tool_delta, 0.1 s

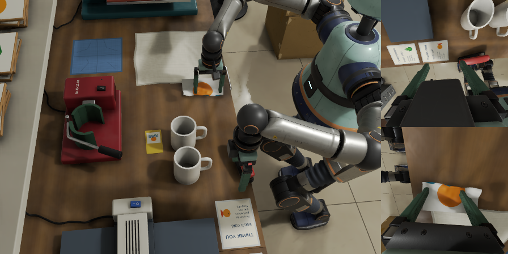R 96 1092 996, -1 100 -1, -100 -1 -8, 80. L 154 905 535, 0 100 0, -11 0 99, 80. Camera 1105, 2 80 60, 100 -3 0

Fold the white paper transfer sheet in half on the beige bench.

R508499504500500500501 L501500500500500500500
